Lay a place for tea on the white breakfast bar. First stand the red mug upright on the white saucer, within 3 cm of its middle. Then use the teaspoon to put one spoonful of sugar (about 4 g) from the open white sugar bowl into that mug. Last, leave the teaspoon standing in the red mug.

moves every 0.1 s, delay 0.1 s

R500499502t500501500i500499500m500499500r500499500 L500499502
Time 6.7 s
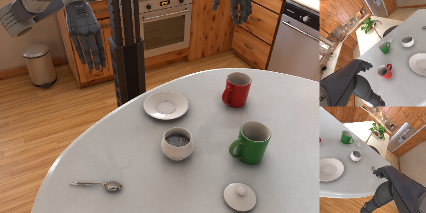C540 R455602429500600500544500410096t515488623i521606624m504606625r487607622l472604602e384597476 L552592471500600500457500590096t515512623i521394624m504394625r487393622l472396602e589574548

R504500502500500499500t500503501r500498500l500499501
R510502502501499498500t500509503i500495502m500496501
R520505504503498497500t500501500i500500501m500499500
R530508505504497495500t500498499
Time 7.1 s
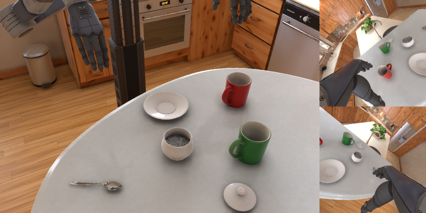C540 R460603429503600502545501411095t515494625i521603625m504604626r488605622l472603603e387598474 L552592471500600500457500590096t515512623i521394624m504394625r487393622l472396602e589574548

R540510505505496493500 L501500501
R548512506506496491500e525509487
R551514507506496491500
R551514507506496491500
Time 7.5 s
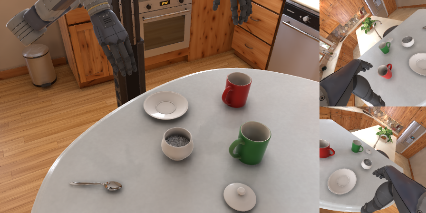C540 R480609432514598512551503414096t515490623i521603625m504605625r488605622l472603603e398602468 L552592471500600500457500590096t515512623i521394624m504394625r487393622l472396602e589574548

R551513507506495491500
R551514507506495490500e529514493
R551514507507496490500e530512494
R550514506507496490500e531514496
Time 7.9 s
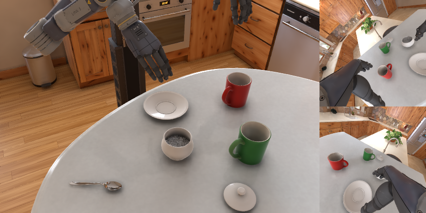C540 R507616435528593525558504419096t515490623i521603625m504605625r488605622l472603603e411608465 L552592471500600500457500590096t515512623i521394624m504394625r487393622l472396602e589574548

R551514506506495490500e534513497
R551514506506495491500e533512499
R551514507506496491500e534512501
R551514506506496490500e535511502
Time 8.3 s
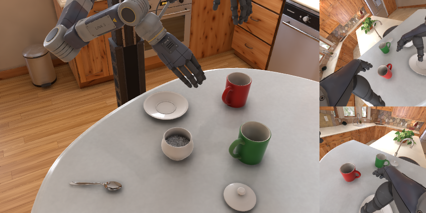C540 R528622437537586535564504423096t515490623i521603625m504605625r487605622l472603603e426613464 L552592471500600500457500590096t515512623i521394624m504394625r487393622l472396602e589574548

R550514506506496490500
R550514506506496490500
R547513505506496491500
R541511505505497492500
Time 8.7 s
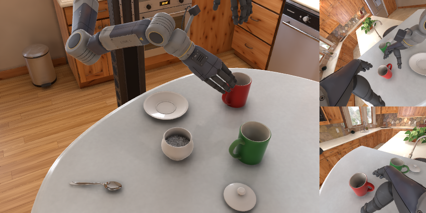C540 R553629440546575547570502429096t515490623i521603625m504605625r487605622l472603603e442617466 L552592471500600500457500590096t515512623i521394624m504394625r487393622l472396602e589574548

R530508504503498493500
R519505502502499495500
R509502501
R502499501500500499500
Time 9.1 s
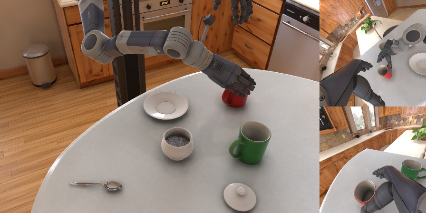C540 R561631440549571550571500430096t515490623i521603625m504605625r487605622l472603603e450618469 L552592471500600500457500590096t515512623i521394624m504394625r487393622l472396602e589574548

hold
hold
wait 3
R498499502
R497499502
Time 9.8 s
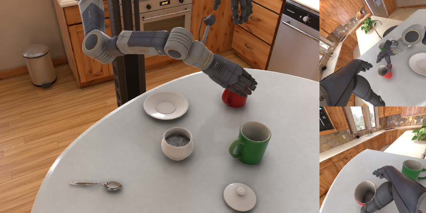C540 R561630440549571550572500430096t515490623i521603625m504605625r487605622l472603603e450618469 L552592471500600500457500590096t515512623i521394624m504394625r487393622l472396602e589574548

hold
hold
hold
R500503503
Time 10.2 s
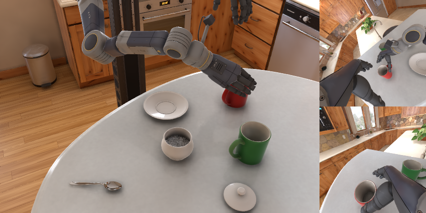C540 R561630441549571550571500430096t515490623i521603625m504605625r487605622l472603603e450618469 L552592471500600500457500590096t515512623i521394624m504394625r487393622l472396602e589574548

R502508504e501501501
R503515506
R504520508
R505523509
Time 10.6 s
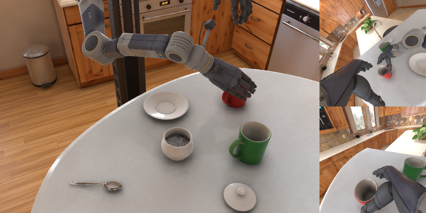C540 R563638443549571550572500430096t515490623i521603625m504605625r487605622l472603603e450621470 L552592471500600500457500590096t515512623i521394624m504394625r487393622l472396602e589574548

R505522508
R504516506
R502510505
R500504503
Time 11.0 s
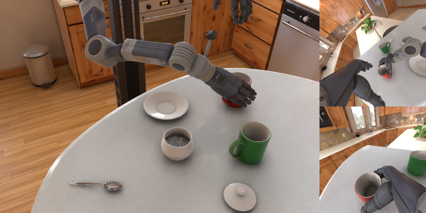C540 R565645445549571550572500430096t515490623i521603625m504605625r487605622l472603603e451625472 L552592471500600500457500590096t515512623i521394624m504394625r487393622l472396602e589574548

hold
hold
Rt500508501i500497500m500496500r500496500l500499501
Rt500516501i500489500m500488500r500488500l500493504
Rt500515501m500488500r500488500l501492504
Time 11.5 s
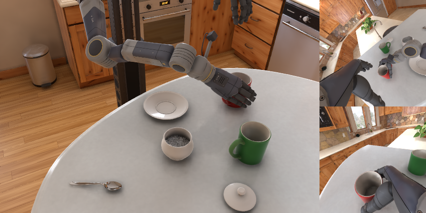C540 R565645445549571550572500430085t515498624i521597627m504599625r488599622l472600605e451625472 L552592471500600500457500590096t515512623i521394624m504394625r487393622l472396602e589574548

Rt500507500i500493499m500488500r500489500l501490504
Rt500496500i500501500m500495500r500495500l500494502
Rt500503500i500499500m500501500r500496500l500495502
Rt501517500i500493500m500498500
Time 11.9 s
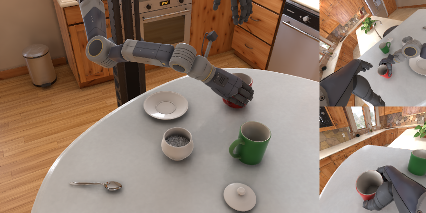C540 R565645445549571550572500430076t515501624i521592626m504591625r488589622l472590609e451625472 L552592471500600500457500590096t515512623i521394624m504394625r487393622l472396602e589574548

Rt501531497i500487500m500494499
Rt502537495i499482500m500490499
R499496501t502535495i499481500r500495500
R498493501i499480500m500488499l500499500
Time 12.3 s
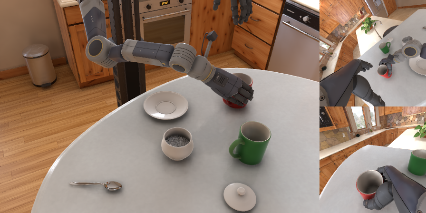C540 R565645445549571550571500430071t515506625i521592625m504592625r487588622l473589609e451625472 L552592471500600500457500590096t515512623i521394624m504394625r487393622l472396602e589574548

R493488500500501500500
R486484499501502500500
R476482498500502499500e480499494
R467483497500503499500
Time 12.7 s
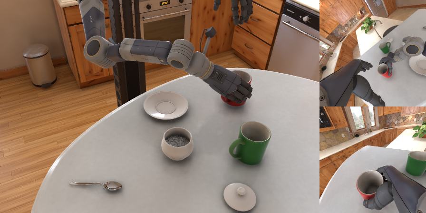C540 R561640445550571550570500429070t515506625i521591626m503591625r487587622l473588609e446625471 L553592471500600500457500590096t515512623i521394624m504394625r487393622l472396602e589574548

R459487495500505500500i500483499m501489499r501495500
R455490494500505500500
R454492494500505500500t501533495i499485500
R454494495501505500500t501531495i499486500m501490499e466509505
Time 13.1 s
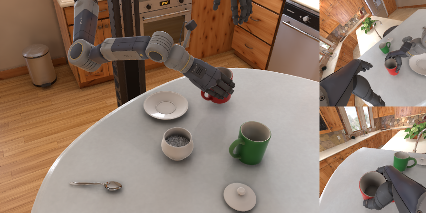C540 R543635442554571545565500424070t515506625i522589625m504591625r487588622l473588609e430630471 L552592471500600500457500590096t515512623i521394624m504394625r487393622l472396602e589574548

R454497495501505500500t501530496e466509507
R454499495500505500500t501529496i499487500r501495500e469511510
R454502494500505501500t501527497i499488500m501491499r501496500e471512514
R455504494500505501500t501526497e473511515
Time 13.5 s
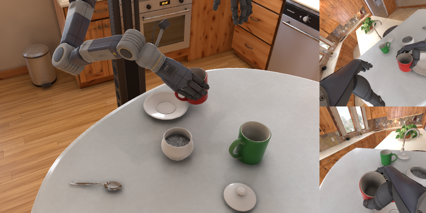C540 R521635438558570540557500418070t515506624i521590625m504591625r487588622l473588609e415635477 L552592471500600500457500590096t515512623i521394624m504394625r487393622l472396602e589574548

R460504496500505500500t501525498i499489501m500492500e477511515
R467504497500504500500e482509514
R476503498500502500500t500524498e488505510
R485502499500501500500t501527497i499488500m501491499
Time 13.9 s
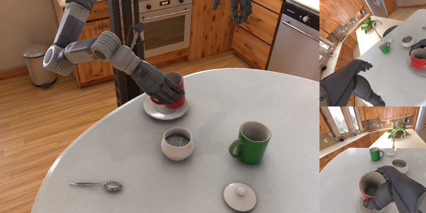C540 R507637436561570537551500414070t515505624i521590626m503591625r487588622l473588609e407639483 L552592471500600500457500590096t515512623i521394624m504394625r487393622l472396602e589574548

R493500500t501531496i499486500
Rt502532496m501490499r501495500
hold
Rt502531496
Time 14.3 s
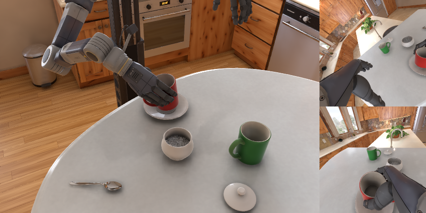C540 R504637436561570536551500414070t514505624i521589626m504591625r487588622l473588609e406640484 L552592471500600500457500590096t515512623i521394624m504394625r487393622l472396602e589574548

hold
hold
R500499502
Rt502530496i499487500m501491499
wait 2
R500500501t502528497i498488500
R500502501
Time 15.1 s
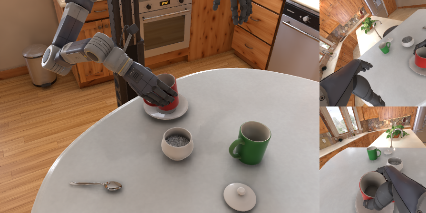C540 R505638436561570536551500414070t515505624i521589626m504591625r487588622l473588609e406640484 L552592471500600500457500590096t515512623i521394624m504394625r487393622l472396602e589574548

R499505502
R499507502t501527497m500492499r502496500
R499508501
R499508501i499489500
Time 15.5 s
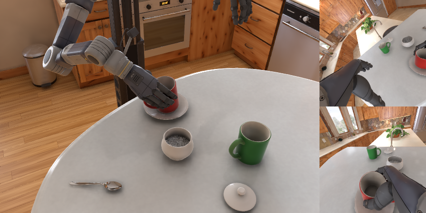C540 R505641436561570536551500414070t516505624i521590625m504591625r488588622l473588609e406642486 L552592471500600500457500590096t515512623i521394624m504394625r487393622l472396602e589574548

R499507501t501526497
R499507501t499526498m501492500
Rt498525498
hold
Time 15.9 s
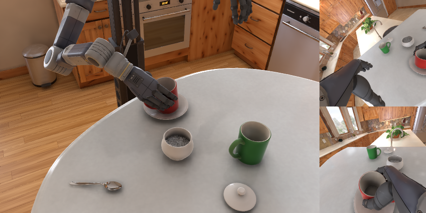C540 R505642436562570536551499414070t517505624i522590625m504591625r488587622l473588609e406642486 L552592472500600500457500590096t515512623i521394624m504394625r487393622l472396602e589574548

R499506501t497524498
R499506501
Rt497520499i498491501m500494500r500497500
R499506501t499507500i499497500m500498500r500499500
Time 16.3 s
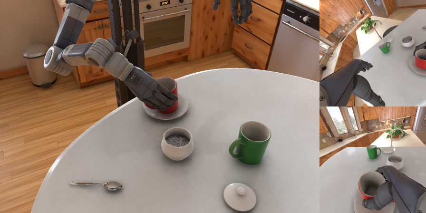C540 R505642436561570536551499414071t517505624i522590626m504591625r488587621l473588609e406642486 L552592472500600500457500590096t515512623i521394624m504394625r487393622l472396602e589574548

Rt500499500i500501500m500501500r500501500l500501500
Rt500498500i500502500m500502500r500502500
Rt499497500i500503500m500503500r500504500l500503499
Rt499497500i500504500m500505500r500505500l500504499
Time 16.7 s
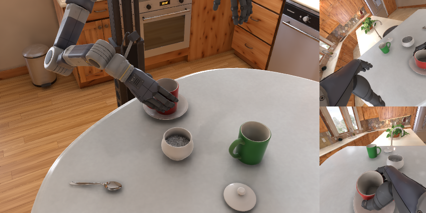C540 R505643436561570536551500414076t518502624i522592625m504593625r488590622l473590609e406643487 L552592471500600500457500590096t515512623i521394624m504394625r487393622l472396602e589574548

Rt498489500i499507501m500511500r500510500l500510496
Ri499507500m500507500r500509500l500509496
Rt498495500r500507500
hold
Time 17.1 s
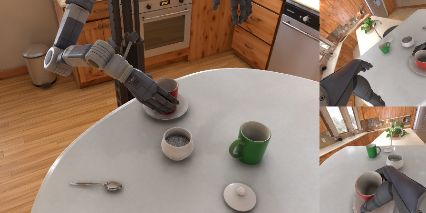C540 R504643436561570536551500414094t516491624i521598626m504602625r488600622l472600605e406643487 L552592471500600500457500590096t515512623i521394624m504394625r487393622l472396602e589574548

R500499501t499498499i500506498m500503500r500505500l500503498
R498496500i500508497
R496491499i500509497r500502500
R494484498t500499500i500505499
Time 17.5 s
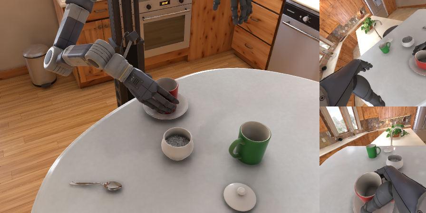C540 R504641435561571536551500414096t515489623i521603625m504605625r488605622l473600605e406642486 L552592471500600500457500590096t515512623i521394624m504394625r487393622l472396602e589574548

R493478497i500502499
R492476497l499504498
R492477497e495486489
R493482497
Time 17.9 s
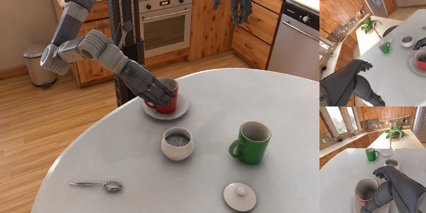C540 R501632434561570536551500414096t515489623i521604624m504605625r488605622l473602603e404637482 L552592471500600500457500590096t515512623i521394624m504394625r487393622l472396602e589574548

R495488498
R498494500
hold
hold
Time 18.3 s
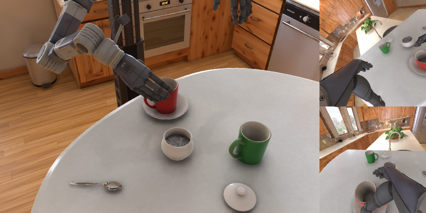C540 R499629433561570536551500414096t515489623i521604624m504605625r488605622l472603603e404635481 L552592471500600500457500590096t515512623i521394624m504394625r487393622l472396602e589574548

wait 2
Ri499500500m500493500r500499500
Ri497501500m500468494r500480500l500492504
Rt500499500i496501500m501446472r500449486l503463505
Ri496501500m502452455r502443460l507440485
Rt500499500m503476463r502462449l506450459
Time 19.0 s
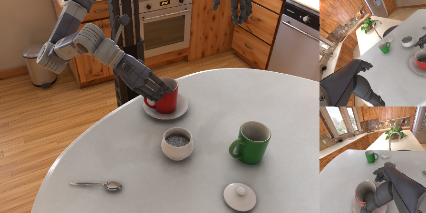C540 R499629433561570536551500414078t515489623i517605624m503557607r487564614l474576609e404635481 L552592471500600500457500590096t515512623i521394624m504394625r487393622l472396602e589574548

Rm501494482r502488463l504478454
Rm500498493l500497476
Rm500500495r500500495l500500494
Rm500500496r500500498l500500498
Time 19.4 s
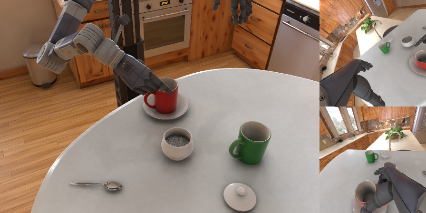C540 R499629433561570536551500414071t515488623i516605624m506543577r490540568l479539563e404635481 L552592471500600500457500590096t515512623i521394624m504394625r487393622l472396602e589574548

hold
Rt500508502i499492502l500501497
R498499499500501501500t500515501i499483499
R496500496499502501500t500515500i499484497
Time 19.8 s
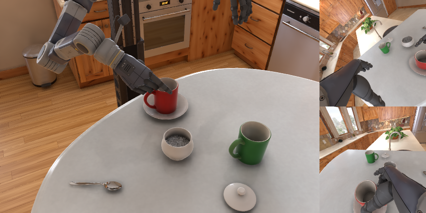C540 R499629432561571536551501414059t515496625i515595625m506543574r490540566l478539560e404635481 L552592471500600500457500590096t515512623i521394624m504394625r487393622l472396602e589574548

R493501490498503502500t500510495i500488489
R490501485498505503500t500509490i501488484
R488501481498506504500t501511484i502489488
R486502478498507504500t501510487i502490494
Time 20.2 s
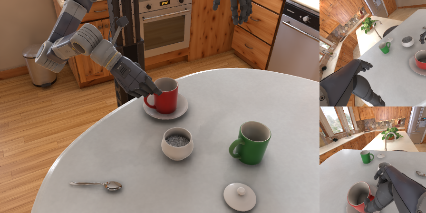C540 R495630425560574530545500410033t516512614i516577609m506543574r490540566l478539560e403633480 L552592471500600500457500590096t515512623i521394624m504394625r487393622l472396602e589574548

R485502477497508504500t501511492i501491499
R485503477497508505500t501510497i501489500
R485503477497507505500t501511499i501495500e497490495
R486504477497507504500i501495500e497490495
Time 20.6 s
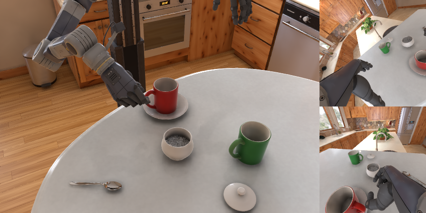C540 R488632413557580519533499406013t517527606i518565608m506543574r490540566l478539560e401630478 L552592471500600500457500590096t515512623i521394624m504394625r487393622l472396602e589574548

R486504477497508504500t500505500
R486505478497508505500t500497500i500498499
R486505478497507505500t500502498i501492497m500500498r500500498l501500498
R486505477497507505500t500502500i500499500m500501500r501500500l501500500
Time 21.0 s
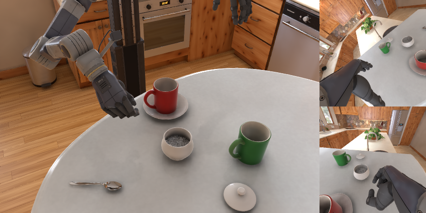C540 R481635402553584510522497403007t517530606i518559606m506543573r490540565l479539559e401627477 L552592471500600500457500590096t515512623i521394624m504394625r487393622l472396602e589574548

R486506477497508505500t500502500m500500501r500500501
R486507477497508504500t500501501i499504501r500500501
R486507477497507504500
R486507477497507505500
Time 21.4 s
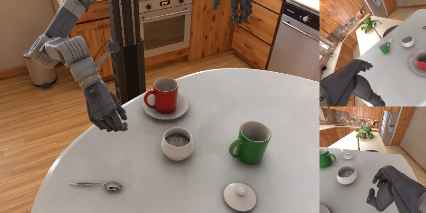C540 R475638392548587502512495401007t517531606i518563608m506543574r490540566l479539559e402625475 L552592471500600500457500590096t515512623i521394624m504394625r487393622l472396602e589574548

R486508478497508505500e503492494
R486509478498508504500
R486509477497508504500
R486510477497508505500
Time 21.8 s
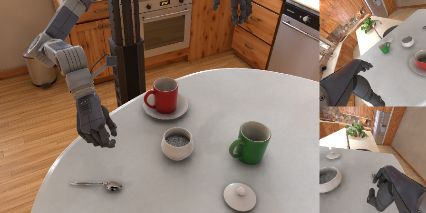C540 R468643379541591492500491400007t517531607i518563608m506543574r490540566l479539559e404622473 L552592471500600500457500590096t515512623i521394624m504394625r487393622l472396602e589574548

R486511477497507505500
R487511477497507505500
R487511478497508505500
R486511478497508504500
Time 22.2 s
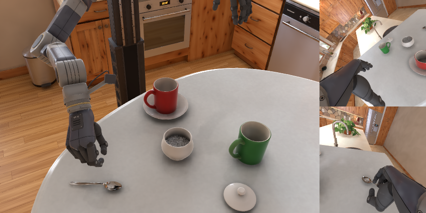C540 R462648368533593485489487401007t517531607i518563608m506543574r490540566l479539559e408620470 L552592471500600500457500590096t515512623i521394624m504394625r487393622l472396602e589574548

R487510480497507504500
R490508483497505504500
R493505488498504503500
R495503493499503502500
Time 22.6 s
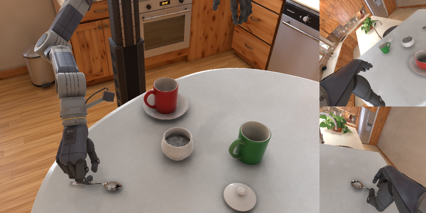C540 R457652361528594480483484403007t517531607i518563608m506543574r490540566l479539559e412618468 L552592471500600500457500590096t515512623i521394624m504394625r487393622l472396602e589574548

R497501498
hold
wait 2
R500502502500501500500
R500506502
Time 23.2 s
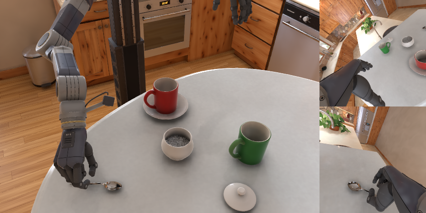C540 R457652360526594479482483403007t517531607i518563608m506543574r490540566l479539559e413618467 L552592471500600500457500590096t515512623i521394624m504394625r487393622l472396602e589574548

R501510503500501500500e502501500
R500512503500502500500
R500511503
R500510503
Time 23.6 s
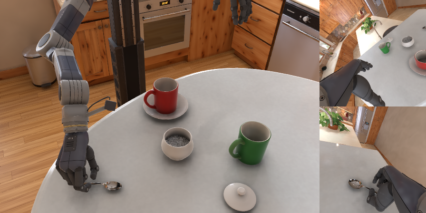C540 R457658360526594479480484403007t517531607i518563608m506543574r490540566l479539559e413619468 L552592471500600500457500590096t515512623i521394624m504394625r487393622l472396602e589574548

R500506502
R500503501
hold
R500500502
